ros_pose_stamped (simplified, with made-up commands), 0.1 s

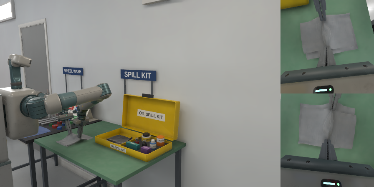R 522 54 47, 0 26 -97, 100 0 0, 2. L 522 193 50, 0 -42 -91, -100 0 0, 3. Base. Camera -503 -1559 697, 73 66 -16, 67 -74 -1
right_pose: {position: {x: 0.5223, y: 0.0539, z: 0.0472}, orientation: {x: -0.701, y: -0.701, z: -0.093, w: 0.093}}
right_gripper: {position: 0.0023}
left_pose: {position: {x: 0.5216, y: 0.1925, z: 0.0496}, orientation: {x: 0.692, y: -0.689, z: 0.154, w: 0.152}}
left_gripper: {position: 0.0027}
base: {forward: 0.0000, left: 0.0000, turn_left: 0.000}

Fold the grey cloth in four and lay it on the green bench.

right_pose: {position: {x: 0.5225, y: 0.0541, z: 0.0860}, orientation: {x: -0.701, y: -0.701, z: -0.092, w: 0.094}}
right_gripper: {position: 0.0006}
left_pose: {position: {x: 0.5228, y: 0.1913, z: 0.0887}, orientation: {x: 0.692, y: -0.689, z: 0.153, w: 0.153}}
left_gripper: {position: 0.0000}
base: {forward: -0.0001, left: 0.0000, turn_left: 0.000}
